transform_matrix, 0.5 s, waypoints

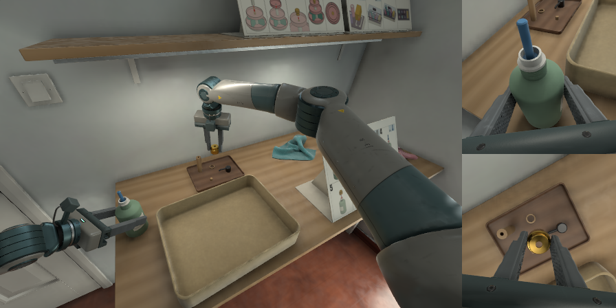R 791 -111 142, 16 -3 -99, -40 -91 -4, 38. L 580 198 65, 58 -58 -57, -71 -71 0, 71. Head -14 36. Camera 140 -20 586, 78 -20 -59, -24 -97 0
right matrix: 0.900 -0.403 0.165 0.791 -0.403 -0.914 -0.032 -0.111 0.164 -0.038 -0.986 0.142; gripper: 0.038
left matrix: 0.405 -0.706 0.581 0.580 -0.400 -0.709 -0.581 0.198 0.822 0.003 -0.570 0.065; gripper: 0.071
head: -0.244 0.627

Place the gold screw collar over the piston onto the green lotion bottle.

right matrix: 0.897 -0.401 0.186 0.669 -0.404 -0.915 -0.023 0.054 0.179 -0.054 -0.982 0.193; gripper: 0.032
left matrix: 0.407 -0.705 0.580 0.581 -0.400 -0.709 -0.581 0.198 0.821 0.005 -0.571 0.065; gripper: 0.061
head: -0.241 0.627
